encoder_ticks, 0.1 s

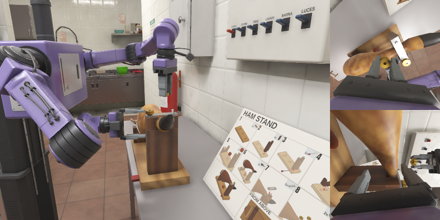R joints 52 33 69 131 -99 134 -52, 396 -57 207, 100 2 -1, 0 16 99, 87. L joints 96 3 100 73 46 131 -6, 487 -62 329, -3 4 -100, -49 -87 -2, 28. Torso joints 818. Base. Camera 460 -861 469, 3 97 -25, 100 -3 -1
2643,2425,2837,3540,922,3576,1454,87,3140,2079,3185,2878,2571,3539,1981,28,818,0,0,2048

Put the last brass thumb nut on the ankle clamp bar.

2643,2425,2837,3540,922,3576,1453,87,3157,1982,3187,2738,2575,3499,1928,19,818,0,0,2048
